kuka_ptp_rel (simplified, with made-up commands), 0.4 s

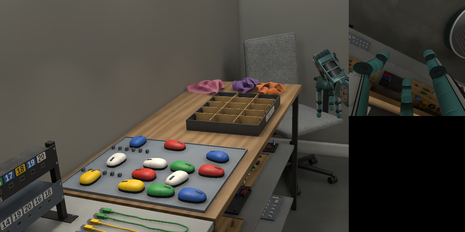R joints 34 43 67 -27 -73 -148, 528 -373 99, -2 -10 -99, -38 92 -8, 70, tips 0 -44 160, 38 22 164, -37 21 164. Torso joints 661. Base. Camera -407 1166 701, 74 -59 -32, -64 -76 -7

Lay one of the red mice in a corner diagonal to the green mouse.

PTP_REL {A1 0.04, A2 0.09, A3 -0.21, A4 -0.02, A5 0.14, A6 0.01}
GRIP(70.2)
SET_base({forward -49.4, left -2.4, turn_left 5.95})
